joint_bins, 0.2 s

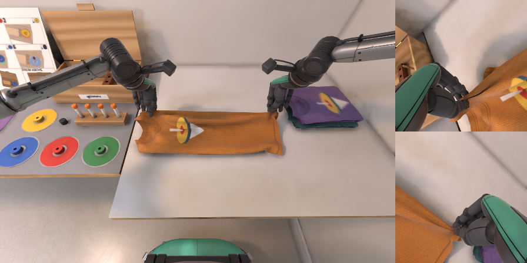R joints -48 134 34 100 89 -42 51, 541 -251 75, -23 0 -97, 97 0 -23, 0, tips 15 44 124, 22 52 126, 4 50 126, -12 47 122, -28 49 110. L joints 76 46 -73 103 56 -80 55, 533 150 76, -23 0 -97, -97 0 23, 2, tips 14 -35 125, 21 -52 126, 5 -51 126, -13 -47 122, -27 -49 109. Torso joints 234. Base. Head 0 45. Camera 139 0 478, 61 0 -79, 0 -100 0

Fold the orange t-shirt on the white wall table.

121 132 130 120 133 129 123 0 128 128 128 128 128 128 128 128 128 128 128 128 128 128 128 128 124 128 119 130 129 123 0 128 128 128 128 128 128 128 128 128 128 128 128 128 128 128 128 128 128 128 128 128
